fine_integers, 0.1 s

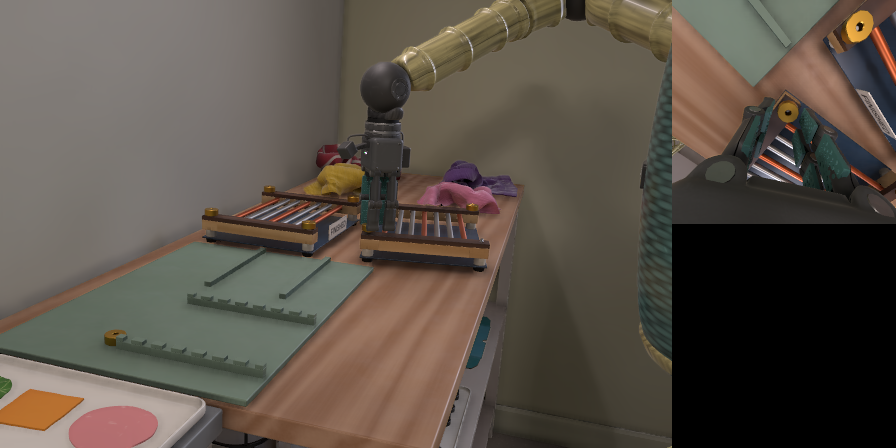R 641 -222 82, 0 0 -100, 66 -75 0, 36. Base. Camera 147 862 366, 46 -86 -24, -88 -48 5
64060,-22241,8183,-29371,-11059,35,3562,0,0,0

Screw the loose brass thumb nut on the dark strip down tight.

64294,-22121,8199,-28373,-13407,37,3621,-4,0,-3
